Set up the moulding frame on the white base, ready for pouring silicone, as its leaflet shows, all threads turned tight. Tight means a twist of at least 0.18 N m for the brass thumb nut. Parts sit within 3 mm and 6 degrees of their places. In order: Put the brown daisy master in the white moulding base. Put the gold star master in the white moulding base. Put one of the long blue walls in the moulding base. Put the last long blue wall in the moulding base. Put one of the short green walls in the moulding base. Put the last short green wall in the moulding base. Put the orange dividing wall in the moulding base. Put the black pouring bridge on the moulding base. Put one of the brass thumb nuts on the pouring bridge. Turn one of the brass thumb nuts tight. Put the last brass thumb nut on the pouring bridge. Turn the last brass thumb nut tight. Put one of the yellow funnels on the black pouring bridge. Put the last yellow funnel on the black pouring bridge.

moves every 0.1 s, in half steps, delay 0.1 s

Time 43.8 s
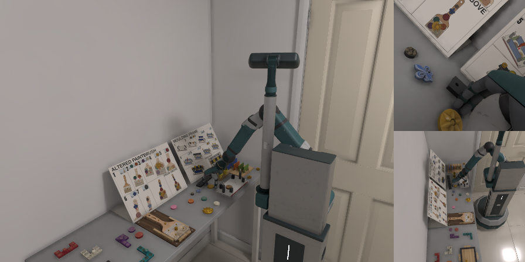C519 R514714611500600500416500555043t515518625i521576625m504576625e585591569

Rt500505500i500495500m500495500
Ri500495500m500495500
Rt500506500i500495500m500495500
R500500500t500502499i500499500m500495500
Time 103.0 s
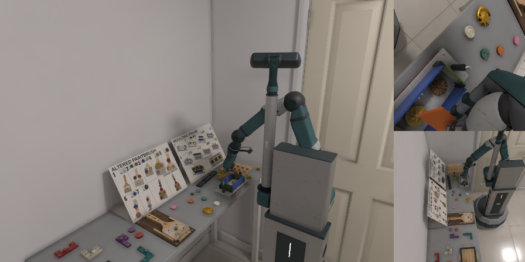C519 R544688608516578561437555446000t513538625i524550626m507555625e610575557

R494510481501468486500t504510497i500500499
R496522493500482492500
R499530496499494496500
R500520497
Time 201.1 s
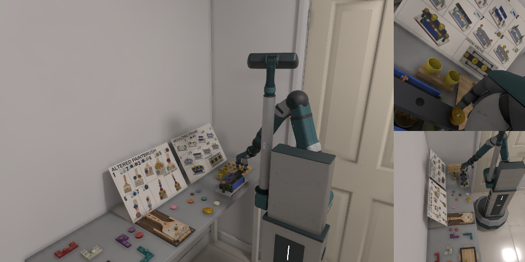C519 R563697626500600501442499581020t516526624i514578626m506543574e615575560

R517502501499504499500i502480496
R535500509499508499500i502479496
R533500521499510499500i503477496
R514500533500508500500i503479495
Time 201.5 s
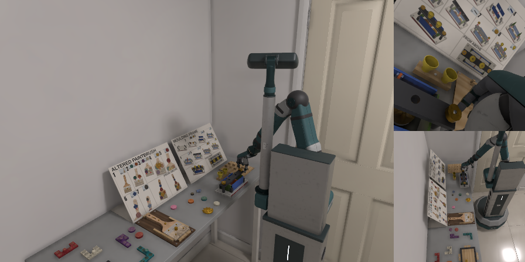C519 R567697628500600500445500584016t516526624i514570625m506543574e616575561

R484500542500502500500i501490497
R466502540500498500500i499508502
R463500515500494500500i498513504
R470498485500492500500i499512503
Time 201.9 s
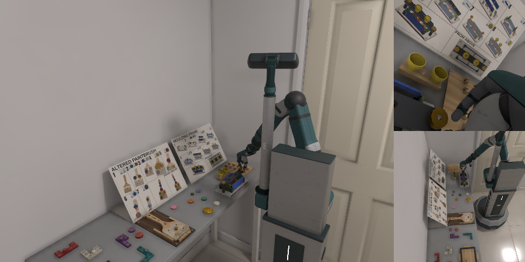C519 R563697635500600500446500584011t515525624i516559623m506543575e612577565

R469498472500490500500
R460500474500490500500t509502500
R467500470500490500500t514504501
R485498460501494501500t522510501
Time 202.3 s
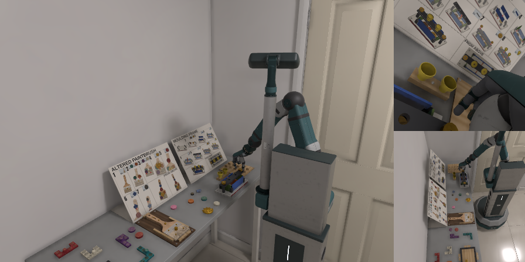C519 R557697630501600499439501580027t501514624i516568625m506543575e611577564

R512500459t514513499
R537500463500502500500t503503500
R542500483500506500500t497499500
R532500511500510500500
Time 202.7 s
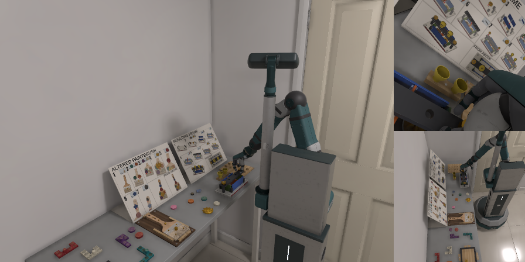C519 R560697622500600500438500579013t519527624i516568625m506543575e614575559

R522500521499508499500t497498500
R519500518i497501500
R519502515500504500500
Ri495503500
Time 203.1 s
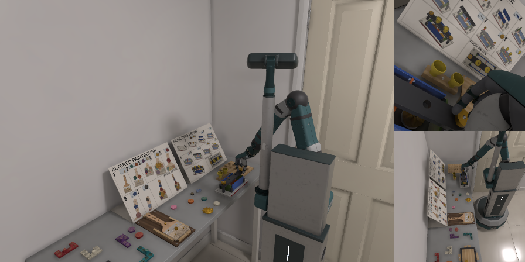C519 R562697623500600500441500581015t516525624i519567625m506543575e615575559

R519502515i494503501
R518500516i493503501
R518502519i493504500
R516502521i493505500
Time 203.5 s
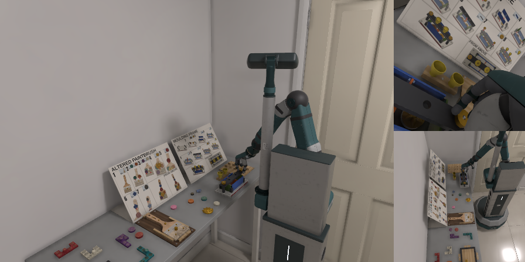C519 R561697623500600500441500581014t515525624i518565626m506543575e615575559

Ri492506500
hold
Ri492508500
Ri492509501
R520500519i492510501
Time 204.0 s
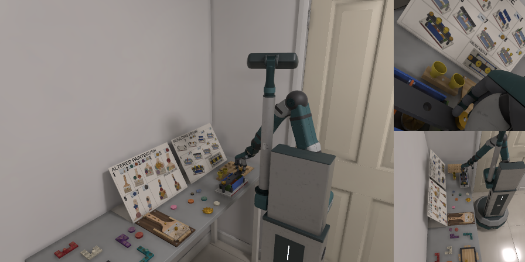C519 R561697624500600500441500581014t515525624i517564625m506543575e614575560

R519500523i491510501
R517500525i491511500
Ri491512500
Ri491513500
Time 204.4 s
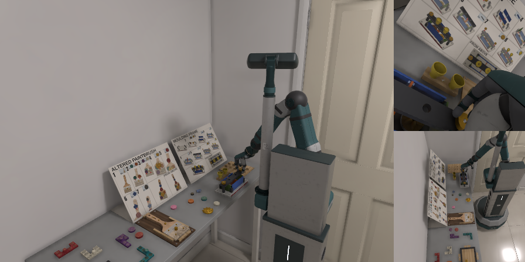C519 R560697624500600499441500581013t515525624i516563624m506543575e614575560

Ri490514500
Ri490515501
R520500522i490516501
R519500523i490516501
